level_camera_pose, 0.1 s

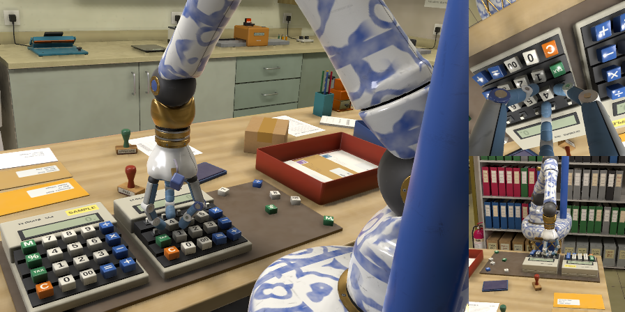R -93 419 747, -1 100 0, -95 -1 31, 28, tips 0 -23 145, 18 11 146, -20 11 146. Base. Camera 487, 2 36 93, 100 -6 0
R477605437499600500405499531028t500500500i500500500m500500500 B500500500

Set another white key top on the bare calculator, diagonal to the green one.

R477603437499600499405500531030t500497501m501500500
